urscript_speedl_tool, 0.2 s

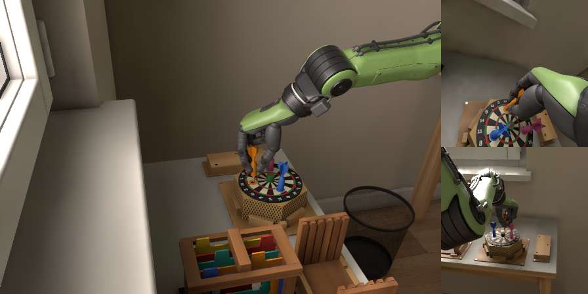R 76 441 641, -4 99 -10, -95 -1 30, 0, tips 14 40 124, 25 57 125, 5 52 125, -10 44 56. Base. Camera 1295, 1 53 85, 100 -2 0

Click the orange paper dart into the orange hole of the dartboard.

speedl(in_tool([0.000, 0.000, -0.002, 0.00, 0.00, 0.00]), a=5)
rq_move(254)
set_thumb([0.000, -0.020, 0.005])
set_index([0.000, 0.007, 0.002])
set_middle([0.005, 0.012, -0.003])
set_ring([0.000, 0.000, 0.000])
set_base([0.000, 0.000, 0.00])
